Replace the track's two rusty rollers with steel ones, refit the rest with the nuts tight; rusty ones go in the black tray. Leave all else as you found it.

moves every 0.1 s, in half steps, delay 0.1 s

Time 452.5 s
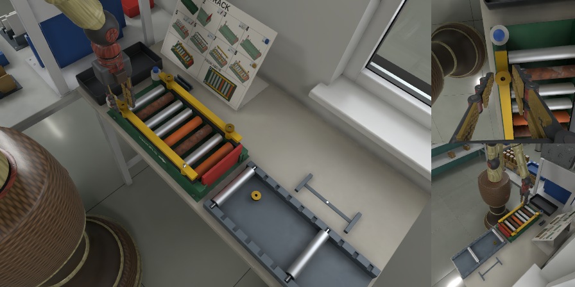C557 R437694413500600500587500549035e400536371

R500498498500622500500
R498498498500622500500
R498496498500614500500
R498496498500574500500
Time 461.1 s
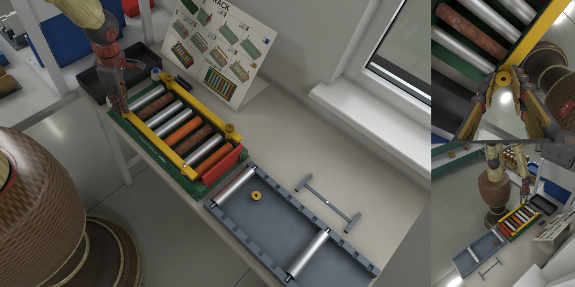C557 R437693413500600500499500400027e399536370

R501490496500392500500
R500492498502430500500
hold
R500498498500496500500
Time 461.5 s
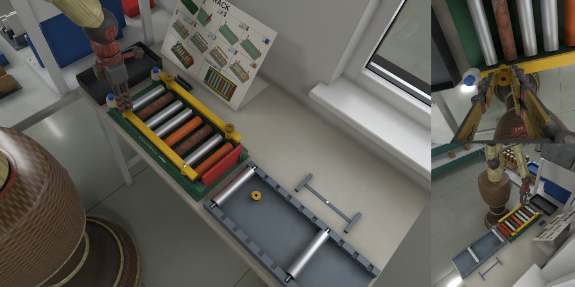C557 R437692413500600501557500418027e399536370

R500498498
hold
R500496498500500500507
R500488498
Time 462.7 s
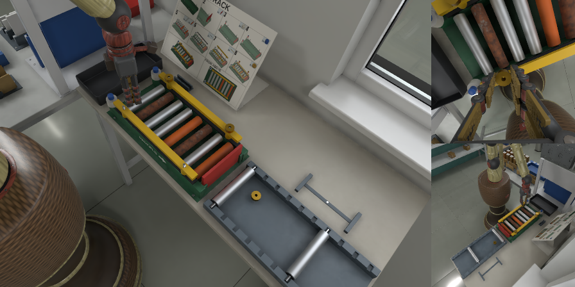C557 R451684412499600500526501404028e403534366

R601496451498578498500
R593496433498578498500
R586498425498578498500
R583496420498580498500
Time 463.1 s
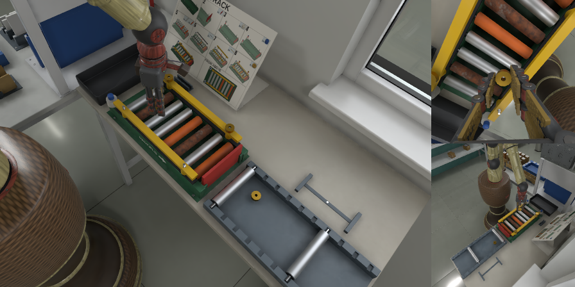C557 R469684402499600501478500403028e411536364

R579498418498580498500
R579496418498578498500
R577498417498578498500
R577498417496580499500
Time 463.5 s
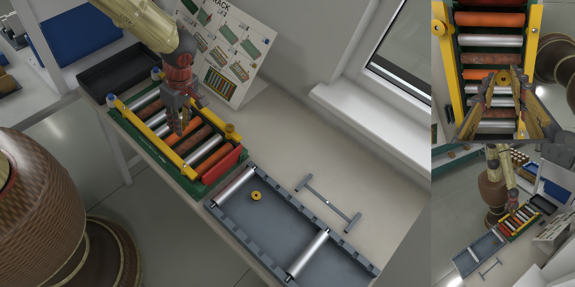C557 R486684385499600501429500430028e419539357

R576498415496580499500
R578496415498578498500
R576496415498578498500
R575496417498578498500
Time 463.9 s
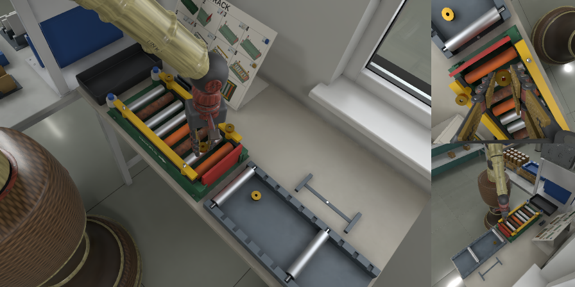C557 R505684365499600501401499486028e431543347

R575498417498578500500
R577502419498578500500
R575510419496576499500
R568532426496570498500
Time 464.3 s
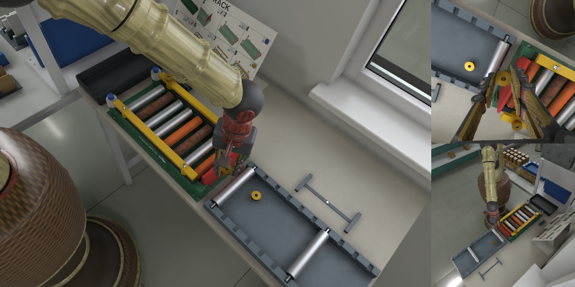C557 R519685350499600501406498535028e438548342

R559554435498562498500
R540582455498546498500
R524596471498528498500
R506598489498512498500
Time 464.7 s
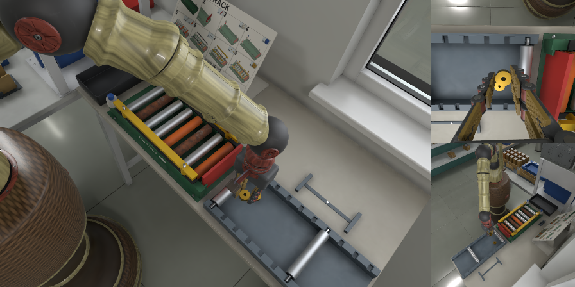C557 R531701338498600500429499570028e453563335

R498588498
R496564501
R496540501
R496516501
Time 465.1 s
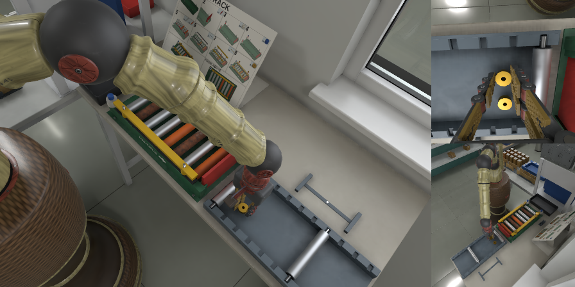C557 R531715337499600500430500571028e458571335

hold
hold
R494504501500500500510
R494504501500500500508
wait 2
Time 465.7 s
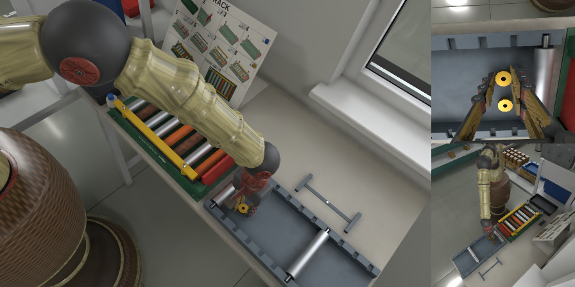C557 R532716337500600500430500571027e458572335

hold
hold
hold
hold
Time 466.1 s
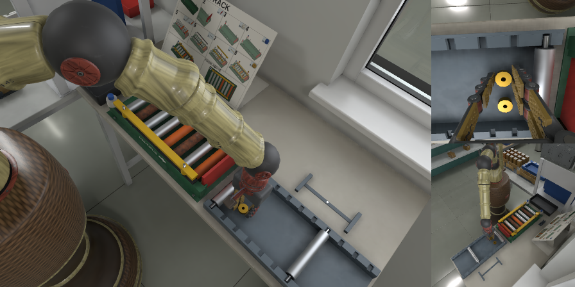C557 R531717337500600500430500571035e458572335

R496490501
R496468501
R496436501500498500500
R492408503500496500500
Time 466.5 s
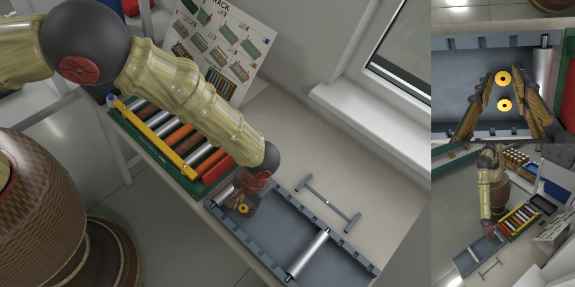C557 R531715337500600500430500571036e457571335

R481396510500490500500
R467398522500480500500
R449414536500468500500
R433434548500458502500
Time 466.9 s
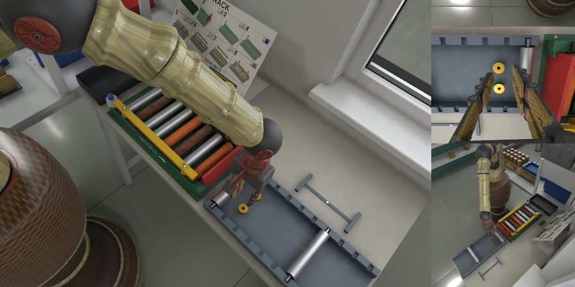C557 R527693340501600500423501563036e445554337

R420458556500450502500
R414476559502444502500
R409490561502442502500
R411494561502442500500
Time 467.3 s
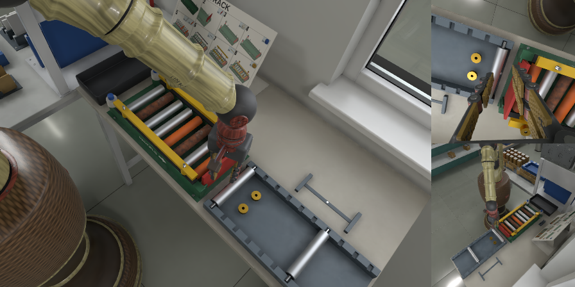C557 R510686352500600500405500531036e433544343

R409498563500442500500
R409498563500442502500
R409496563502444502500
R411496561502444500500
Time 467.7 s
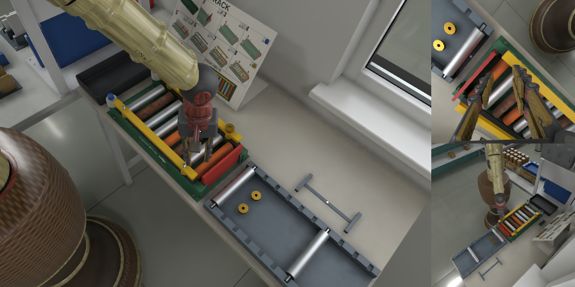C557 R492686366501600499400501490036e422539348

R411496561502442500500
R409496561502442502500
R411496561502444502500
R413498561502446502500
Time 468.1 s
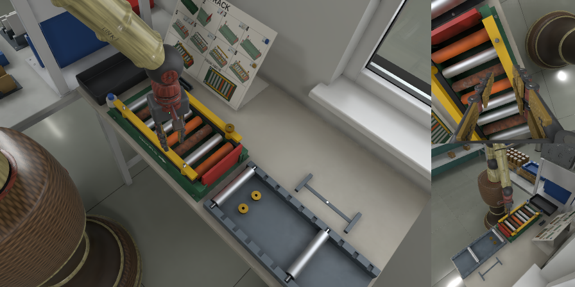C557 R476686377501600500410501455036e414536352

R429508549502456502500
R458524527502474500500
R485528510502490500500
R498518502
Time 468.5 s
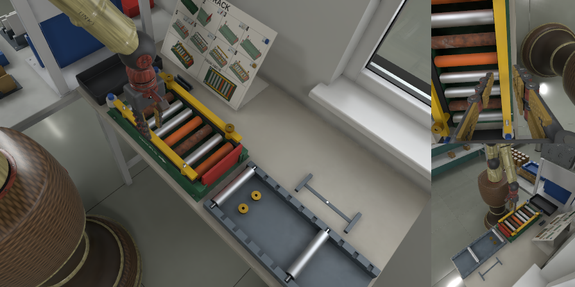C557 R462688387501600500428501430036e409535356

hold
hold
R496496498500500500500
hold
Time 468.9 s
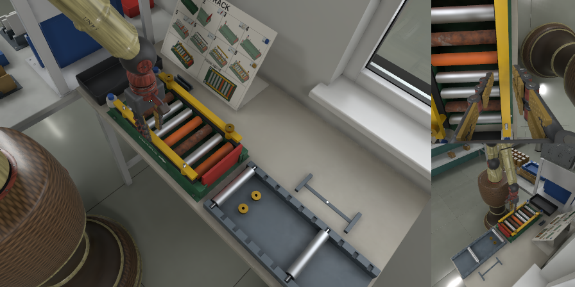C557 R462691388500600501429501430036e410536357

hold
hold
hold
R498496502
hold
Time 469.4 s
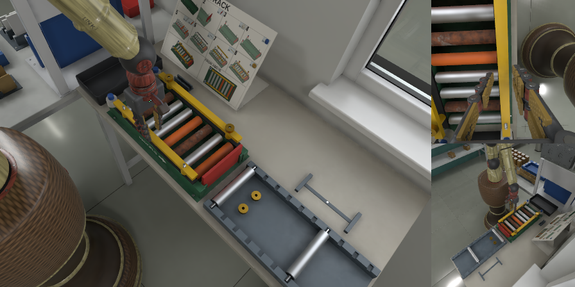C557 R462691387500600501429501430036e410536357

hold
hold
R499518496
R499536494
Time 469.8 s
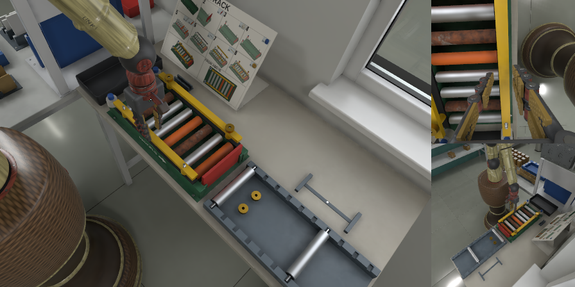C557 R462691388501600501429501430036e410536358

R497542496
R498532498
R498516498
R496504498
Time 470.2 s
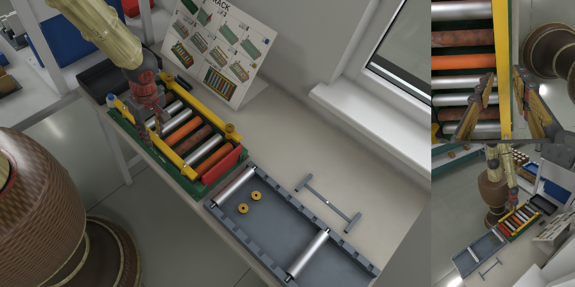C557 R462699387500600500429500430036e415540360

hold
hold
R498496500500498500474
hold
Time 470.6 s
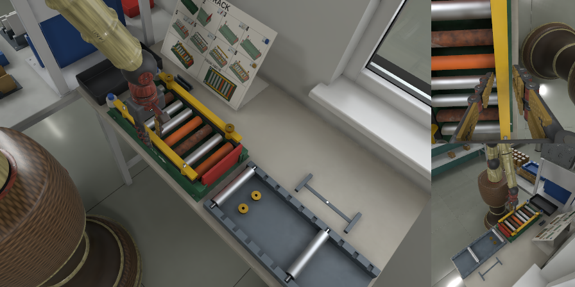C557 R462700387500600501429501430036e415541360

hold
hold
hold
hold
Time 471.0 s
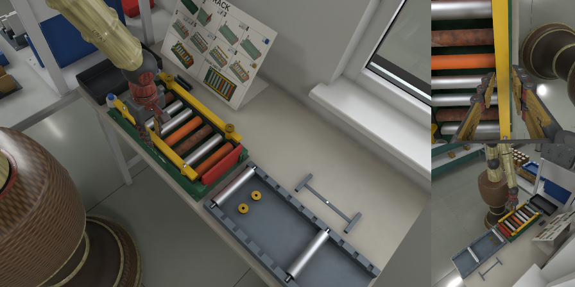C557 R462699387500600500430501429026e415541360

hold
hold
hold
hold
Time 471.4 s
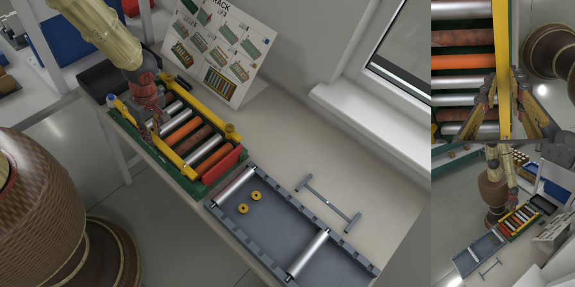C557 R462699387500600500430500429021e415541360

hold
hold
R498484500
R498468500
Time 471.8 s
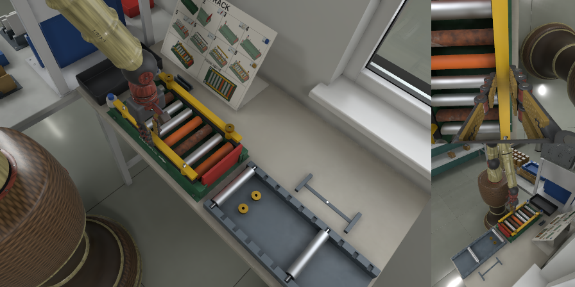C557 R462699387500600500429500429021e415541360

R498450498
R498436498
R500428500
R502430500500502500500
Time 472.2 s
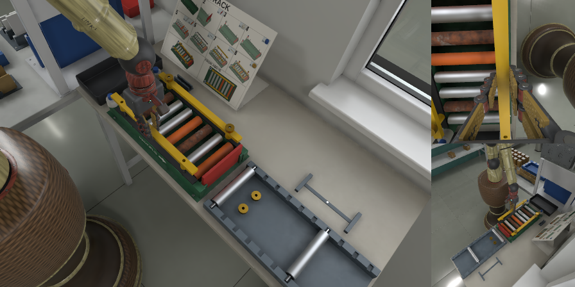C557 R462689387501600501430501429021e410536357

R514444500500506500500
R532456500500512500500
R561474500500524500500
R585486499500532500500
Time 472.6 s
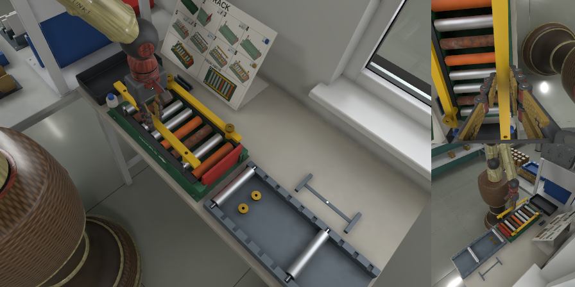C557 R466678387501600501425501434021e405531354

R596494494500536500500
R596496488498538498500
R590496475498538498500
R586496463500538498500
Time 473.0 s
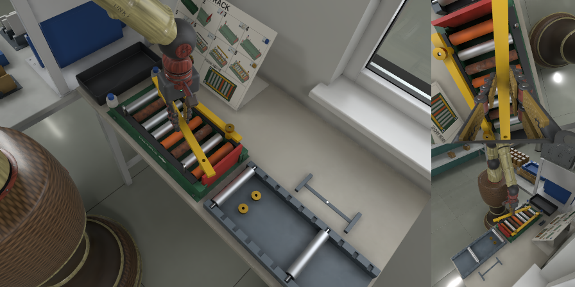C557 R486678386500600500410500456021e416536355

R583494450500538498500
R576496443500538498500
R573496437498536498500
R567496432498536498500
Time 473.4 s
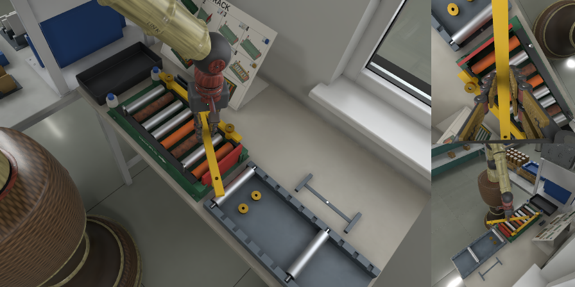C557 R506678373500600501401500485021e428541351

R564496430498538500500
R562496429500538500500
R564496428500538498500
R562496427498538498500
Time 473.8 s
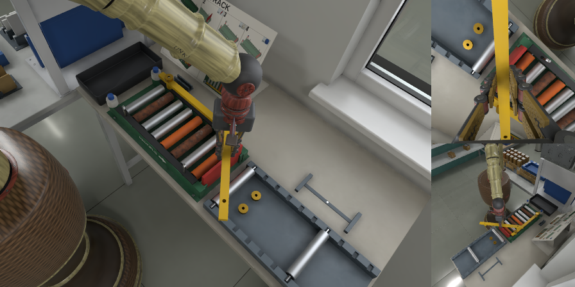C557 R518678360499600501400499509021e435545346

R562496427498538498500
R562496427498536500500
R562496427498536500500
R562498427498538500500
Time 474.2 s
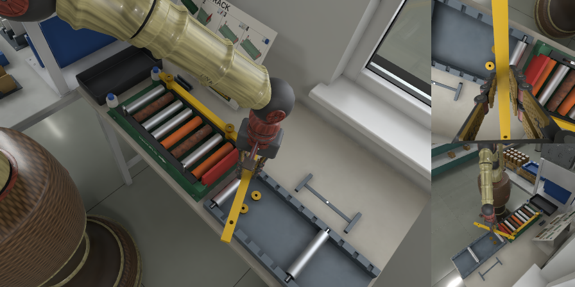C557 R533678343499600500408499539021e445552338

R564506428500538498500
R562518429500536498500
R557540433498534498500
R550562442498530498500
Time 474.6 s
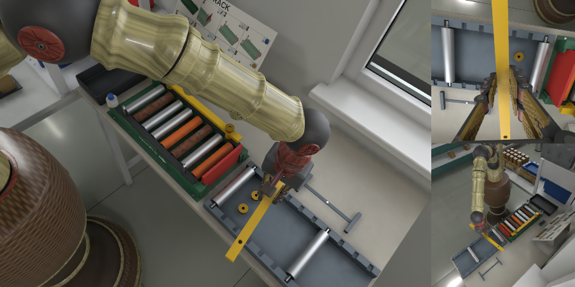C557 R545681330499600501420499559021e452559332

R533584460498522498500
R519596474500514498500
R506596489
R498584498
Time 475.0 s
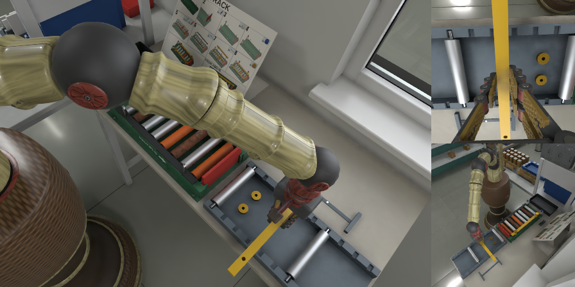C557 R552700322499600501429499571021e462574327

R496562501498500498500
R494538501
R496516501
hold
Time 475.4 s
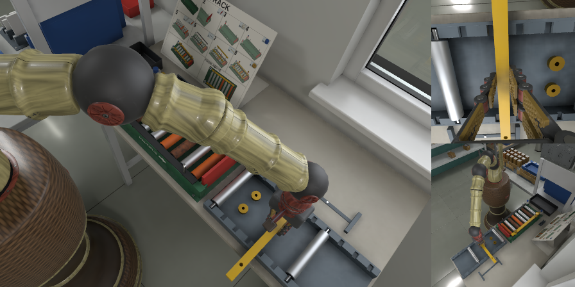C557 R553711322500600500430500571021e466582327

hold
R494510499500500500513
hold
hold
hold
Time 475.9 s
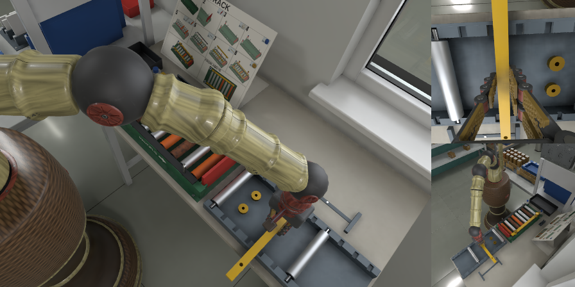C557 R553711322500600500430500571021e466583327

R494508501
hold
hold
hold
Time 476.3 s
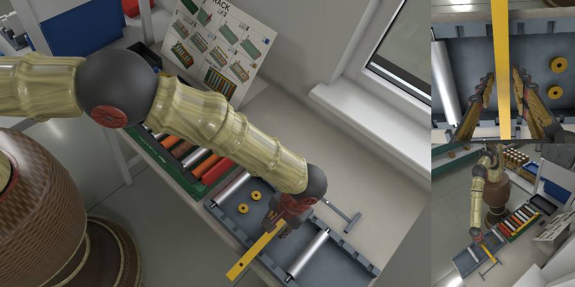C557 R553713322500600500430500571034e466583327

R496484499
R498460500
R494430503500496500500
R483404508500492500500
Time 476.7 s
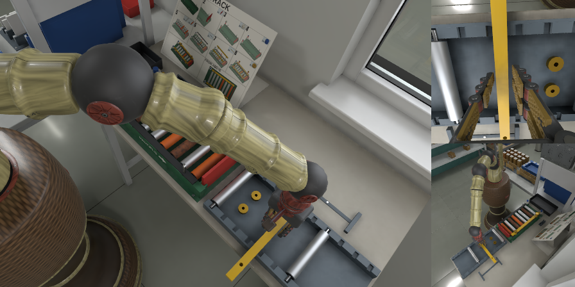C557 R552710322500600500430500571034e465581327

R465400522500484500500
R445414537500474500500
R429442549500466502500
R422466554500462502500
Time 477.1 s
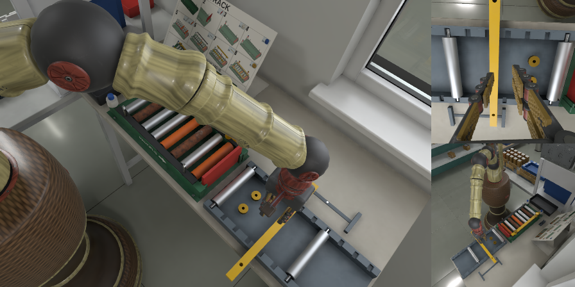C557 R544690328501600500420501560034e454562331

R420484556502462502500
R418494556502462502500
R420496554500460500500
R418496556500460500500
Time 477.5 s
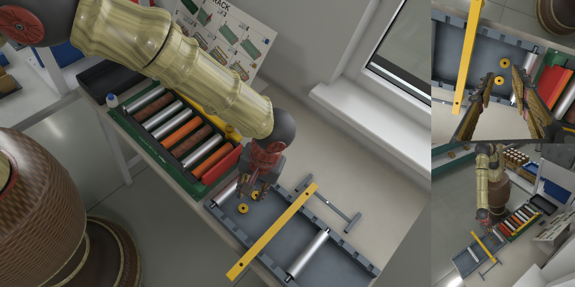C557 R530687338500600500408500539034e446554335

R418496556502460502500
R418496556502462502500
R420496554500462502500
R420494554500460500500
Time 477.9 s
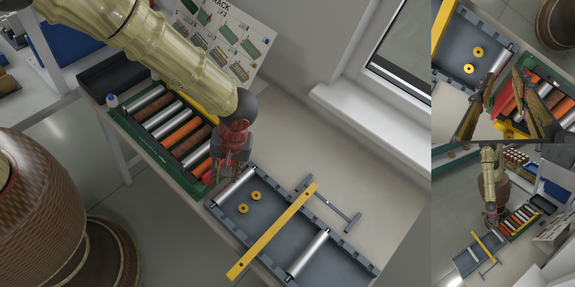C557 R514687350501600500401501512034e437547341

R420496554502460500500
R418496556502462500500
R418496556502462502500
R420496556500460502500
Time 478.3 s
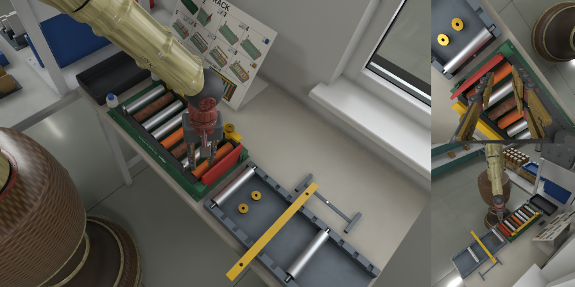C557 R495687363501600500402501480034e425540347

R420496554500460502500
R420496554502462500500
R420496554502462500500
R418498554502460500500
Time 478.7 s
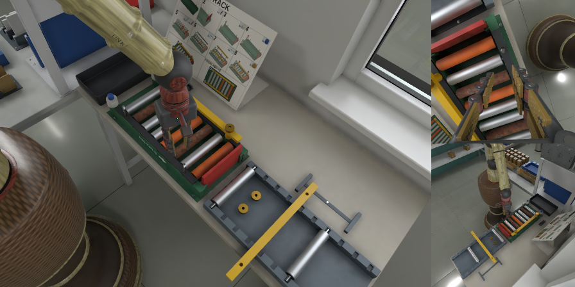C557 R479687375501600500412501453034e415537352

R421510552502462502500
R427530549502466502500
R447546537502474502500
R471554518502486500500
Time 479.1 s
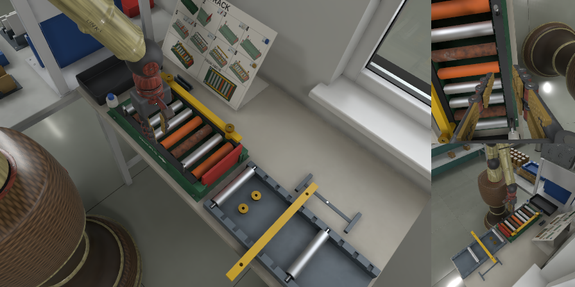C557 R465690385501600500425501434034e411536356

R494542503
R498522498
R500504498
hold
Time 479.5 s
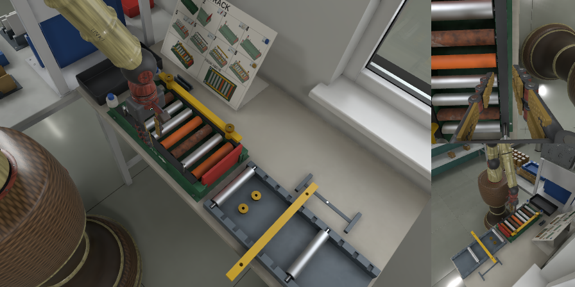C557 R462699387501600501429501429034e415541360

hold
R498510500
R498524500
R498530500
